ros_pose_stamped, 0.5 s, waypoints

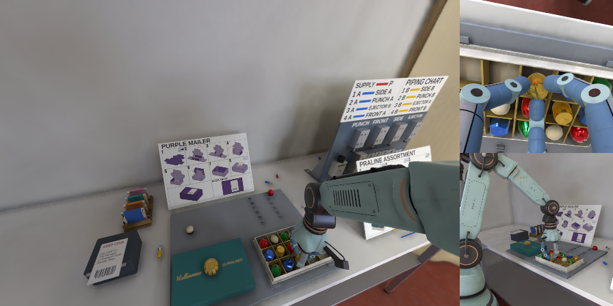R 348 -16 916, -1 0 -100, 5 100 0, 19, tips 0 -16 146, 15 9 147, -15 9 146. Base. Camera 68 210 1460, 86 0 -51, 0 -100 0
pose: {position: {x: 0.3476, y: -0.0165, z: 0.9164}, orientation: {x: -0.026, y: -1.000, z: -0.001, w: 0.005}}
gripper: {position: 0.0186}
thumb: {thumb_x: 0.0000, thumb_y: -0.0162, thumb_z: 0.1461}
index: {index_x: 0.0155, index_y: 0.0085, index_z: 0.1465}
middle: {middle_x: -0.0155, middle_y: 0.0094, middle_z: 0.1459}
base: {forward: 0.0000, left: 0.0000, turn_left: 0.000}

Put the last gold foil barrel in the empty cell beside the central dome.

pose: {position: {x: 0.3476, y: -0.0165, z: 0.9134}, orientation: {x: -0.027, y: -1.000, z: 0.001, w: 0.004}}
gripper: {position: 0.0038}
thumb: {thumb_x: 0.0000, thumb_y: -0.0152, thumb_z: 0.1451}
index: {index_x: 0.0135, index_y: 0.0075, index_z: 0.1455}
middle: {middle_x: -0.0144, middle_y: 0.0084, middle_z: 0.1449}
base: {forward: 0.0001, left: 0.0000, turn_left: 0.000}
